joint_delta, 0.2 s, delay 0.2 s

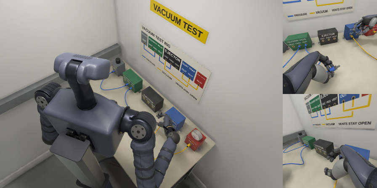R joints -36 15 19 123 73 -47 -5, 349 -232 132, 21 71 -67, 98 -16 13, 27, tips 15 26 124, 24 68 125, 6 67 125, -10 40 66, -22 39 60. L joints -19 13 -17 129 32 -74 9, 304 47 111, -27 -41 -87, -91 41 9, 8, tips 15 -36 123, 23 -60 126, 6 -58 124, -10 -42 56, -22 -42 51. Torso joints 870. Base. Camera -296 -352 1246, 57 21 -79, 35 -94 1

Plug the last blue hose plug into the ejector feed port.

R500500500499500500499501t500500500i500500500m500500500r500500500l500500500 L575501419470403467757492t503479491i499512495m499509495r500500500l501500500
